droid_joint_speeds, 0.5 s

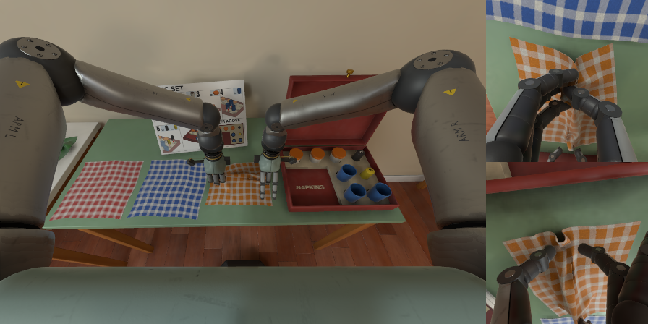R joints 99 18 -125 98 -57 5 -11, 504 -98 41, -1 0 -100, -100 1 1, 29, tips 0 -24 145, 23 100 131, 0 22 147, -23 103 129. L joints 102 18 -126 103 -57 6 -8, 485 99 56, -3 1 -100, 100 1 -3, 0, tips 0 4 142, 23 5 142, 0 -12 148, -23 4 142. Torso joints 772. Base. Head 0 54. Camera 129 0 668, 58 0 -81, 0 -100 0

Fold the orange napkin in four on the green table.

[-0.01, 0.00, 0.00, 0.00, 0.00, -0.01, 0.00, 0.77, 0.000, 0.000, 0.000, 0.000, 0.000, 0.000, 0.000, 0.000, 0.000, 0.000, 0.000, 0.000, 0.00, 0.00, 0.00, 0.00, 0.00, 0.00, 0.00, 1.00, 0.000, 0.000, 0.000, 0.000, 0.000, 0.000, 0.000, 0.000, 0.000, 0.000, 0.000, 0.000, 0.000, 0.000, 0.000, 0.000, 0.00, 0.00]
